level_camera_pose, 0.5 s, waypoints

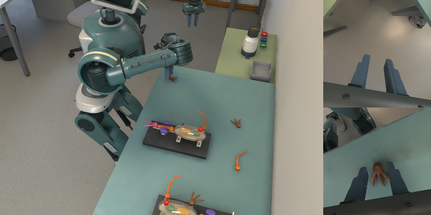R 44 988 1234, 0 100 0, 45 0 90, 34. L 172 843 1487, 0 100 -1, -95 0 -30, 27. Base. Camera 1014, 0 71 71, 100 -1 0
R511747558500600500545500590034 L543711622500600499405500470027 B500500500

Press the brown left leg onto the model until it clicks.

R511750558500600499545501589026
